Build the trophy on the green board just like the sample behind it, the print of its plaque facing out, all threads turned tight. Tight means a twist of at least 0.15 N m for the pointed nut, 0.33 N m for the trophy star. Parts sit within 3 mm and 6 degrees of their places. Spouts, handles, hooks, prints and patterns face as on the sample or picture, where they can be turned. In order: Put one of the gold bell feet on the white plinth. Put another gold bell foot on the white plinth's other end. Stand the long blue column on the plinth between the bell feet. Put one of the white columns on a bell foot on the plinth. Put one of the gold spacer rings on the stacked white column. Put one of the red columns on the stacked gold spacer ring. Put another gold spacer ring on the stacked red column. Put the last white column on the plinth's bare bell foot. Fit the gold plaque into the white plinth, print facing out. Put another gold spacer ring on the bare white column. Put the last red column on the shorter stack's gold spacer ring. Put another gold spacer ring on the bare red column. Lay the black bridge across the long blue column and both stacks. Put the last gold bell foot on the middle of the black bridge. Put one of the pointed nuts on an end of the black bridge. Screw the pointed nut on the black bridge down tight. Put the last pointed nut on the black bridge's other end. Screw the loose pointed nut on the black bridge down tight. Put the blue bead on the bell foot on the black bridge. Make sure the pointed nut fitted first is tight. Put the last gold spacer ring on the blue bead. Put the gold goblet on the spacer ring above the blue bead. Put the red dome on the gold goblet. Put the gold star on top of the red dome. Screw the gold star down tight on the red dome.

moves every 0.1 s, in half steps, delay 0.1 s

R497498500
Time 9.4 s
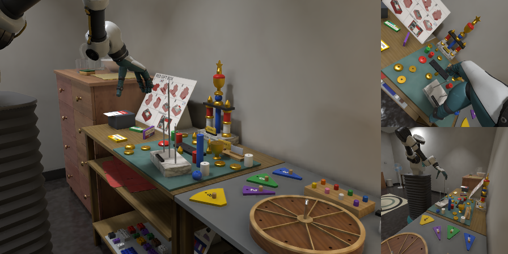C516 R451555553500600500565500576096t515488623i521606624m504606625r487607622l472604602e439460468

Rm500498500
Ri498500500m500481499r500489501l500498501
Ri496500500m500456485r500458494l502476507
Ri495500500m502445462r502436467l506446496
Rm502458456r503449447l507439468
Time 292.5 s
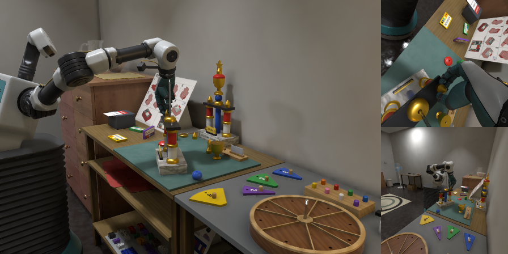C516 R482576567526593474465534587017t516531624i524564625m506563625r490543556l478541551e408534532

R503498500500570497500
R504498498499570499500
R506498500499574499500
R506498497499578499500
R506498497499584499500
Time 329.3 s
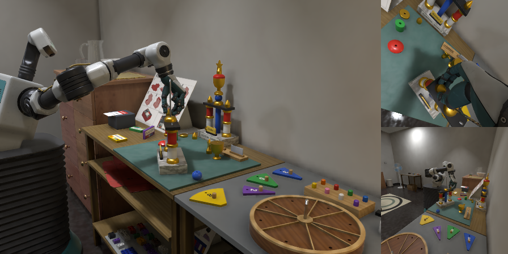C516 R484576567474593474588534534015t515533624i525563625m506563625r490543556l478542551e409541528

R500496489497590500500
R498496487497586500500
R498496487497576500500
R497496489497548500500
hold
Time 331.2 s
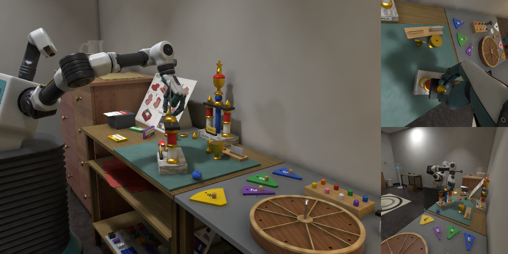C516 R484576567464593498588534467016t514531624i525562625m506563625r490543556l478542551e409534533

R497496497499458501500t499496500i500504500m500505500
R496496502499428501500t500494499i499506500m500505500r500498502l500499501
R493496504499404501500t501495500i499506500r500498506l501498505
R493496507500392500500i499504500r500500505l500499503
R492496506500390500500r500499503l501499506
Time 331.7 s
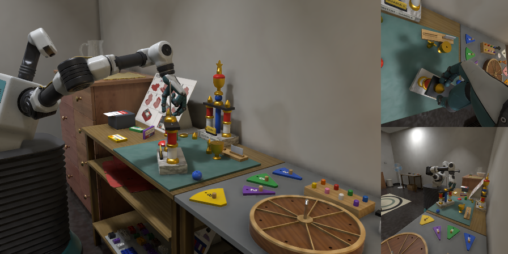C516 R484576566469593479593535514029t514524624i524569625m506569625r490541560l478540554e409540529

R492498506500388500500m500501500r500500502
R492498503500388500500r500500502l501499504
R490498502500388500500m500501501r500500502
R489498500500390500500r500500502
R489496500500396500500r500500502
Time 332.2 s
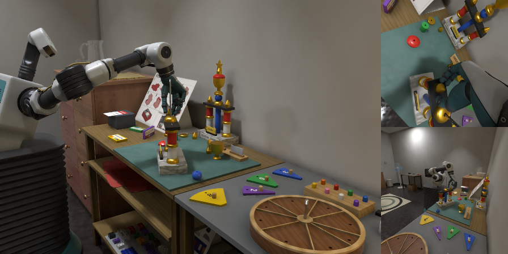C516 R484576566498593462543535583031t514523624i524570625m506570625r490541563l479539559e408542527

R490496499500408500500i500501501r500500502
R493496499501438499500
R496498499500470500500
R496498499
R496498499500498500500
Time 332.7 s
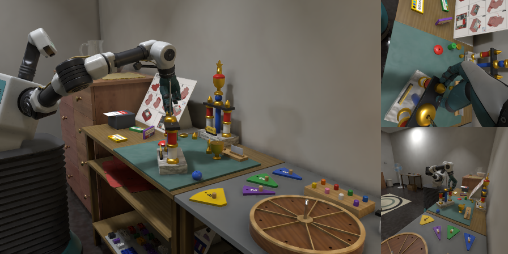C516 R484576567518593467493534594031t514523624i524570626m506570626r490541565l479539559e408537530

hold
hold
Rt501505500i500494500m500494500
R497500500
Rt500505500i500494500m500494500
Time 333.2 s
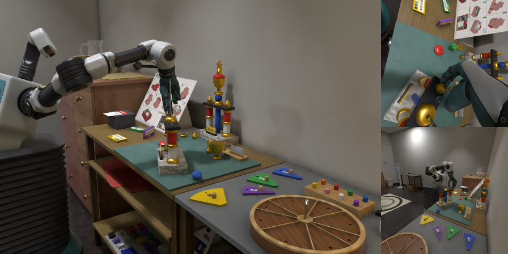C516 R484576567518593468493534594026t515526624i524567626m506567626r490541565l479539559e408537529

Rt500504500i500500499m500494499
Rt500504500m500494499
R497498497499504499500t500504500m500497500
R497498497499520499500t500500499i500499500m500499500
R499498499500538500500t501510497i499494499m499494497r500500499l500500499
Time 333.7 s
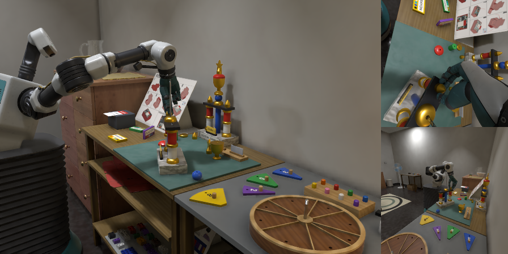C516 R484576567518593467495534594019t515531625i524567625m507563626r490541566l479539559e408538529

R501498499500550500500t502520493i498489497m499488494r500500497l500500497
R501496499500552500500t503527490i498486496m499484493
R500496497499552499500r500500497
R501496496499552499500t505525490m499484493r500500497l501501498
R501496496499554499500i498489496l501501498
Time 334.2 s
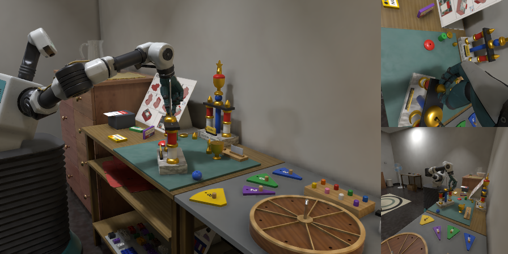C516 R484576567503593463532534589014t513533624i524564625m506562625r490540562l479539556e408543527

R500496497499554499500i497488496m500486493r500500497l501501498
R500496497499552499500l500500498
R500496497500548500500i497487496r500501497l500500498
R500498497499532501500
R499498499497516500500t507524490l500501498
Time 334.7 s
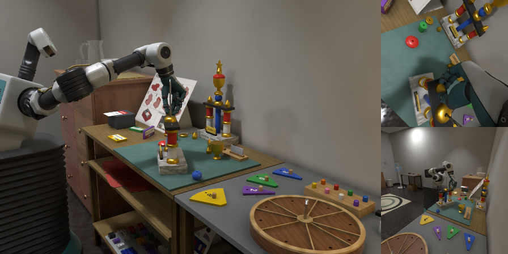C516 R484576567488593465565534568014t513533624i524564625m505561625r490541558l479540553e409544526

Rr499501498
hold
hold
R497496497500516500500
R498496496500534500500
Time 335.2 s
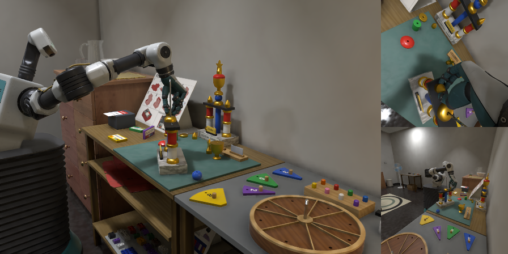C516 R484576567486593465568534565014t513533624i524564625m506561625r490542556l478541551e409544526

R498496496500544500500
R498496496497546500500
R498498496497546500500
R498496496497546500500
R498498496500546500500t509525490m500487494r500501500l500501500
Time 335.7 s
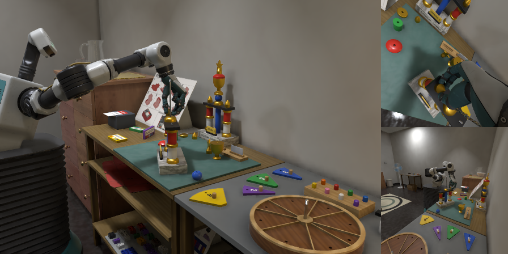C516 R484576566475593472587534536014t512533624i524563625m506560625r490542556l478541551e409542528

R498498496500542500500
R498498496500528500500
R497498497
R494498500499504501500t510526489i497487495m500492496
R494498503t508526489i497486495m500497498
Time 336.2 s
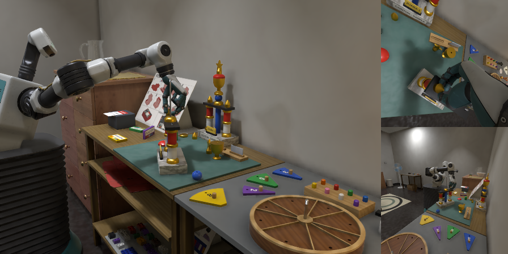C516 R484576565470593479593534515010t514533624i524564625m506554622r490543556l478542551e409540529

hold
hold
R493496504t504513496i499492498m500498499
R492494506500502500500t500499500i501500500m500499500
R492496506501514496500t500498500i500502500m500502500
R492496503501530490500t501496500i500504500m500504500
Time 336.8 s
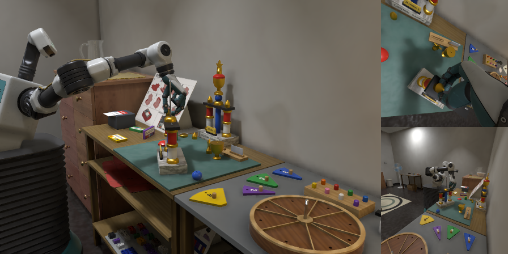C516 R484576566469593479593534513013t513533624i524566625m506556623r490543556l478542551e409540529

R492498503502542486500t501490500i499508500m501512501r500499502l500499501
R493500502501548482500t501490500i500508500m501514501r500499504l501498505
R494502500496550477500t501493501i500503500m501514502l500499503
R493500499493550475500t501498500i500498500m500507501r500499506l501498504
R493502499492548473500m500501501r500499505l501498503
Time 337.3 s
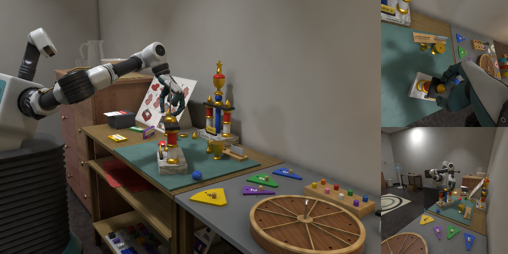C516 R484577566478597488596519478035t515522624i523573625m507572624r490542560l478541555e411549526

R493502499492542476500t500501500r500499505l501499504
R494500500491534481500m500498500r500500502l500500502
R493498502492524485500m500499500r500500502l500500502
R494498500494514492500
hold
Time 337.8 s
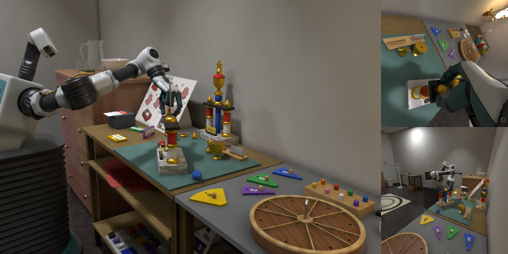C516 R483577566492599487586501450033t515523624i523571625m507571625r490540566l478539559e412551526

hold
R497496500
hold
Rt500504500i500496500m500496500
hold
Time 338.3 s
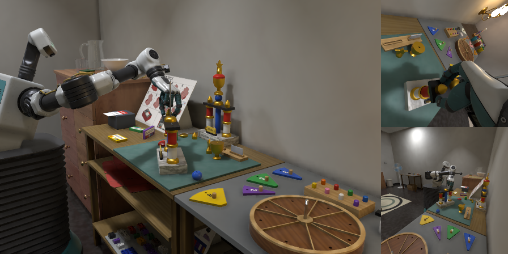C516 R483578566491599486586500449032t515523624i523571625m507571625r490540566l478539560e412551526

R499496501t500504500i500496500m500496500
Rt500504500i500496500m500496500
Ri501496500m500496500
Rt500504500i500496500m500496500
R496496499501508499500t500499500i500496500m500496500
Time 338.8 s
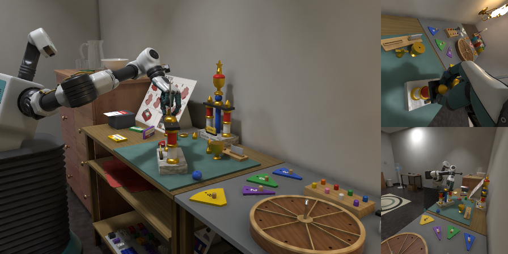C516 R483578566491599486586500449021t515528624i524564625m506564625r490540566l478539560e412550527

R497496500500520500500i500501500m500496500
R497496500500532500500i500501500m500495500
R496496502500538500500t500506499i500497499m500499499
R497496500501538499500t501516496i499491498m499494497r500500497l501501498
R497496500500538500500t502517495m499493496
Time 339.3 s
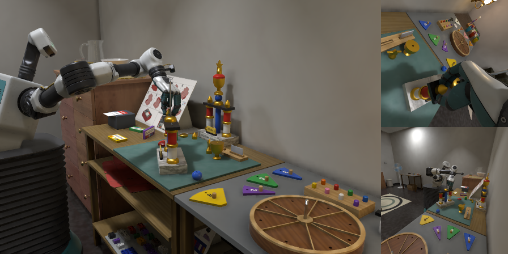C516 R483578566489599488573500431019t515529624i524563625m507562625r490540566l478539560e410535533

R497496500500538500500t503518494i498490497m499491496r500500497l501500497
R497496500500538500500t504519494r500500497l501500497
R497496500500536500500t504520494i498489497m500491496r500500497
R497494500499538499500t506522492i498489496m500489495r500500497l500500498
R496494499499538499500t508525491i497488496m500488495r500500497l500500498
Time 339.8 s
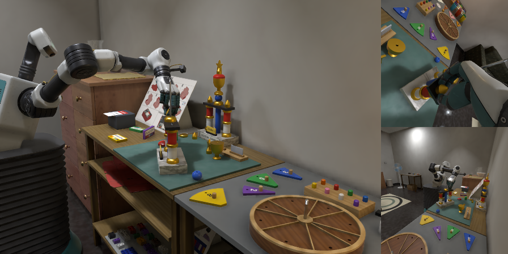C516 R484578567486599492548500412015t511531624i524561625m506561625r490540561l479539555e410525545

R496494499500538500500t509526490i497488495m499487494l500500498
R496494499500530500500t510526490r500501497l500501498
R496494499500516500500l500501498
R494494500500506500500
Rt511526490i497487495r500501499l500501499
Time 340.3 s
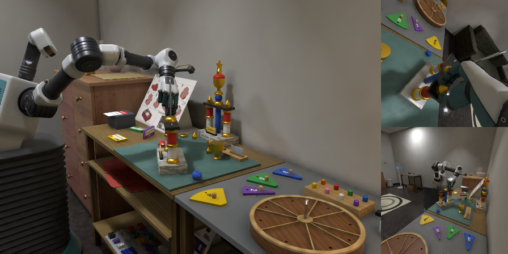C516 R484578567485599495527500404014t511531623i524561625m505561625r490541557l479540552e412522551

hold
R496494499500502500500
R496494499500514500500t512526490r499501499l500501499
R496494499500526500500
R497494500500532500500
R497494500500534500500
